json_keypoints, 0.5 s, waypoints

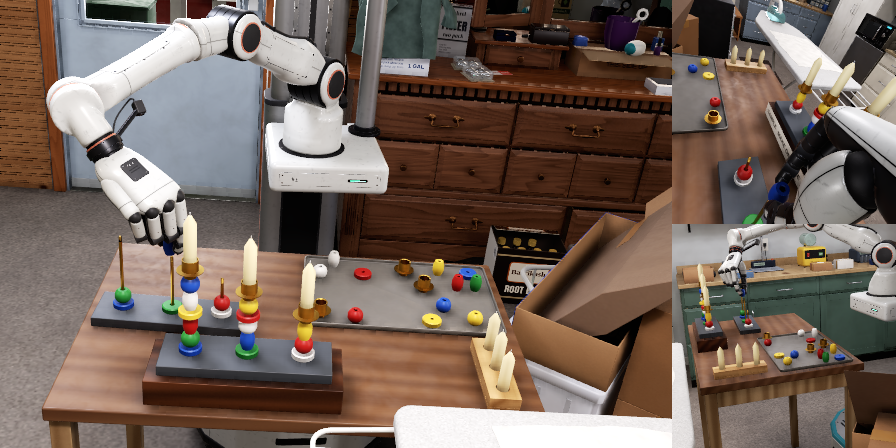R 648 -318 176, -16 20 -97, 71 70 2, 9, tips 22 44 176, 22 85 178, 10 64 89, -15 61 80, -31 60 72. Camera 1935 -219 874, -88 14 -45, 12 99 8
{"arm": {"points": [667.4, -341.7, 291.7, 637.7, -328.3, 175.3, 658.3, -308.1, 176.0], "thumb": [21.9, 44.5, 176.1], "index": [22.1, 85.3, 177.7], "middle": [9.6, 63.9, 88.8], "ring": [-14.7, 60.8, 79.6], "little": [-31.5, 59.8, 72.2]}}

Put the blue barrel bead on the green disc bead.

{"arm": {"points": [662.4, -339.1, 281.1, 634.9, -322.7, 165.0, 649.2, -308.7, 165.4], "thumb": [23.4, 55.4, 173.1], "index": [23.9, 74.8, 174.5], "middle": [9.4, 63.1, 88.9], "ring": [-14.2, 60.6, 79.3], "little": [-30.8, 59.7, 72.1]}}
